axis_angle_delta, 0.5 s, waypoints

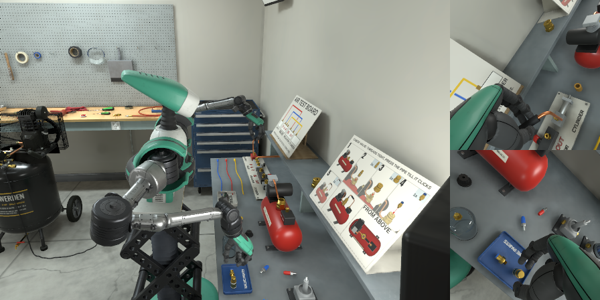R 259 -346 105, -37 0 -93, 92 14 -36, 28, tips 15 25 124, 24 68 125, 6 68 125, -10 40 66, -21 39 59. L 442 351 302, 1 0 -100, -87 50 -1, 8, tips 15 -35 124, 23 -58 125, 6 -58 125, -10 -43 56, -22 -42 51. Base. Camera 184 -1119 818, 6 93 -37, 100 -6 0

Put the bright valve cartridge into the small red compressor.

right position: -0.2 -2.8 -3.0; rotation: -0.02 -1.00 -0.09 20.7; gripper: 2.8; thumb: 0.0 0.0 0.0; ring: 0.0 0.0 -0.1; little: 0.0 0.0 0.0
left position: 0.1 0.0 0.0; rotation: -0.31 0.51 0.81 0.7; gripper: 0.0; thumb: 0.2 -1.2 -0.4; index: -0.1 0.7 -0.3; middle: -0.1 0.6 -0.2; ring: 0.0 0.0 0.0; little: 0.1 0.1 0.0
base: 0.0 0.0 0.0
